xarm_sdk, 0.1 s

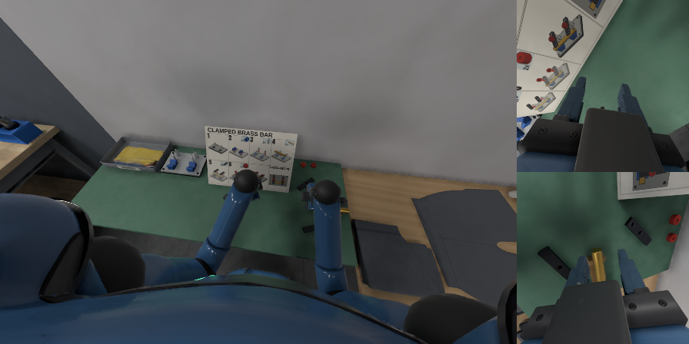R 456 -150 963, 35 1 -94, 93 9 35, 46. L 458 90 963, 35 1 -94, -85 -42 -32, 51. Base. Head 9 54. Camera 102 9 1621, 57 9 -81, 15 -99 0
right.set_servo_cartesian([456.4, -150.2, 963.0, 159.3, 1.5, 94.9])
right.set_gripper_position(416)
left.set_servo_cartesian([457.5, 90.0, 963.2, -161.0, -8.0, -66.2])
left.set_gripper_position(461)
base.move(0.0, 0.0, 0.0)
head.move(8.6, 54.4)

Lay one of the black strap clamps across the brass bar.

right.set_servo_cartesian([456.1, -149.1, 963.5, 159.3, 1.6, 94.9])
left.set_servo_cartesian([457.5, 91.1, 963.2, -161.1, -8.1, -66.2])
base.move(-2.1, -26.0, -0.1)
